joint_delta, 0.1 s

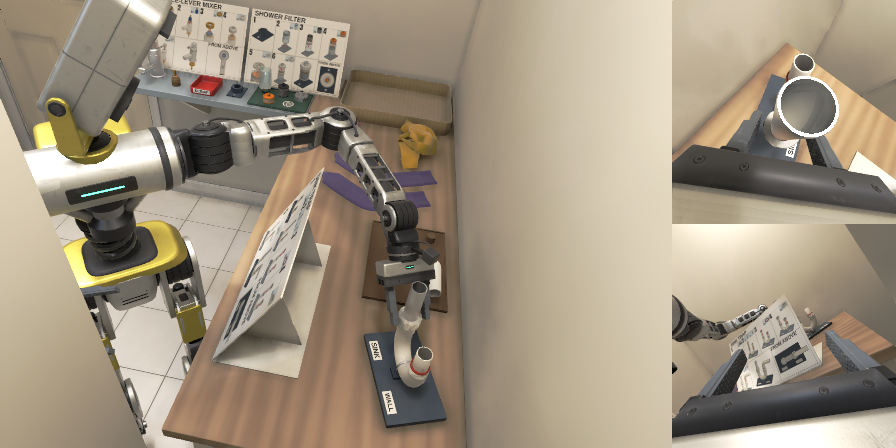R joints -49 10 -2 128 -60 59 -88, 216 -59 136, 46 85 26, 85 -34 -41, 110. L joints 105 89 -113 96 -85 43 -10, 488 477 159, 62 -14 -77, -23 -97 0, 61. Torso joints 472. Base. Camera 878 -15 923, -61 43 -67, 50 86 10

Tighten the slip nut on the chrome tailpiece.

L490499508566292516821500 B500500500
